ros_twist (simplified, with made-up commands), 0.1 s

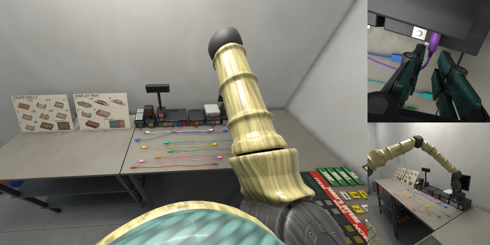R 640 -775 145, 5 -3 -100, -41 -91 0, 22. Base. Head -27 42. Camera 126 -40 762, 66 -34 -67, -46 -89 0

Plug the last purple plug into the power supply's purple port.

twist: {linear: {x: -0.030, y: 0.151, z: 0.069}, angular: {x: -0.01, y: -0.01, z: 0.27}}
gripper: {position: 0.028}
cmd_vel: {linear: {x: 0.000, y: 0.000}, angular: {z: 0.00}}
head: {pan: 0.00, tilt: 0.00}
